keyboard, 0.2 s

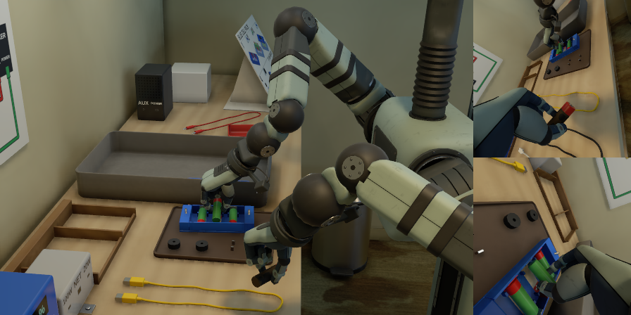R -37 586 1055, 1 97 24, -100 1 2, 5, tips 13 27 104, 14 52 105, 5 38 53, -9 36 47. L 56 519 723, 0 100 0, 67 0 -74, 5, tips 13 -27 104, 13 -52 105, 5 -38 53, -8 -37 47. Base. Camera 630, 0 40 92, 100 -1 0

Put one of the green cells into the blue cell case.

R> f4 s1 x5 L> x5
